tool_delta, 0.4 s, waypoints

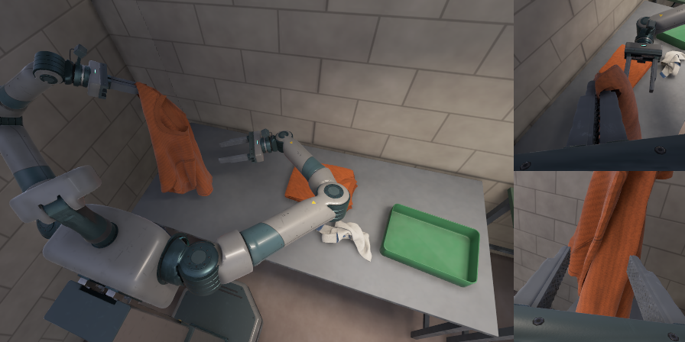R -228 853 709, -99 11 -4, -4 -1 100, 74. L -432 554 751, 75 60 28, 35 0 -94, 3. Base. Camera 1342, -8 81 58, 100 10 0

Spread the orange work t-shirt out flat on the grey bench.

R500492497484500502503 L504493504527500480497 B500500500
